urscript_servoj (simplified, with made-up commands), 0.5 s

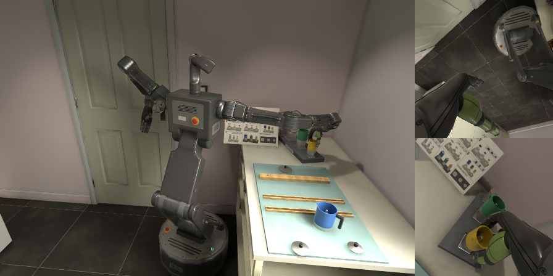R joints 57 86 -61 45 128 -79 -82, 364 -669 126, 1 0 -100, 81 59 1, 58, tips 15 10 125, 24 84 126, 6 83 126, -10 41 66, -21 39 60. L joints 16 133 -61 138 116 -70 31, 25 378 162, -88 -37 -30, -21 -25 94, 96, tips 15 12 123, 21 -106 124, 4 -106 125, -13 -107 122, -28 -104 102. Torso joints 458. Base. Camera -1175 -651 785, 82 39 -42, 44 -90 2
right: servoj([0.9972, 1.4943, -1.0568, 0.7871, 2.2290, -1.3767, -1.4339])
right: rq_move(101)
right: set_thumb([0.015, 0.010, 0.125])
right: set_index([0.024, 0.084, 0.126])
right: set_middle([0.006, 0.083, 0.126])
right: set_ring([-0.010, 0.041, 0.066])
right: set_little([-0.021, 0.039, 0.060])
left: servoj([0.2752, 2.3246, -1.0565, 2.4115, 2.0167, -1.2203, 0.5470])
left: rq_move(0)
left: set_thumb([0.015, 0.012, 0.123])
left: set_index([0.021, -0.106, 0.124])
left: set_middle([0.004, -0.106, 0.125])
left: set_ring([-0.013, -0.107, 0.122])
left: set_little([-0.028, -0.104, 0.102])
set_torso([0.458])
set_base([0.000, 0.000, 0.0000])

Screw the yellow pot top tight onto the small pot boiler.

right: servoj([0.9883, 1.4942, -1.0603, 0.7880, 2.2375, -1.3689, -1.4395])
right: rq_move(172)
right: set_thumb([0.018, 0.049, 0.115])
right: set_index([0.022, 0.065, 0.123])
right: set_middle([0.005, 0.063, 0.120])
right: set_ring([-0.010, 0.041, 0.063])
right: set_little([-0.021, 0.039, 0.057])
